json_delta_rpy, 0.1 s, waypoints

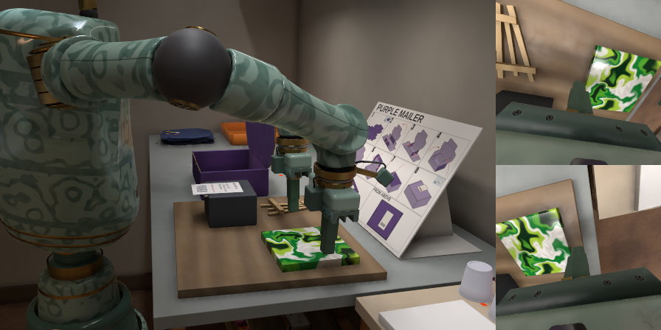R 498 -343 896, 0 9 -100, 5 -100 -9, 0. L 493 -140 897, 2 -8 -100, 4 -100 8, 0. Base. Camera 231 -1026 1237, 17 95 -26, 98 -18 1

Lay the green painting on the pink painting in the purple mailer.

{"right": {"position": {"x": -3.6, "y": 5.2, "z": -38.4}, "rotation": {"roll": 0.0, "pitch": 0.0, "yaw": 0.3}}, "left": {"position": {"x": 0.2, "y": -4.3, "z": -38.2}, "rotation": {"roll": -0.1, "pitch": -0.1, "yaw": 0.0}}, "base": {"forward": 0.2, "left": -0.2, "turn_left": 0.0}}
